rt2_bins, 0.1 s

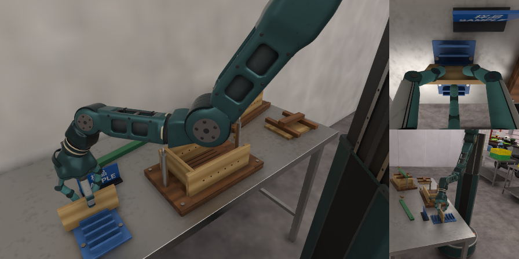R 583 -38 86, 0 0 -100, -98 -20 0, 41, tips 0 -29 152, 25 15 153, -25 14 152. Base. Camera 247 418 573, 7 -86 -51, -100 -8 -2

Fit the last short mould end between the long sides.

0 128 128 125 128 128 128 184 128 128 128 128 128 128 128 128 128 128 128 128
